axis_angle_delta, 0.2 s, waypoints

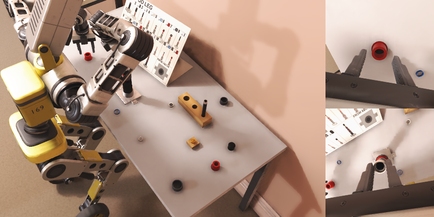R 332 -1 254, 35 -5 -94, -13 -99 0, 25. L 293 334 52, -1 0 -100, 92 -39 -1, 55. Base. Camera -117 -929 1186, 35 51 -78, 82 -57 0

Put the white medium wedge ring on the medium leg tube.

right position: 0.3 0.0 -0.2; rotation: 0.14 0.99 0.00 5.6; gripper: 1.5
left position: 0.0 0.0 0.0
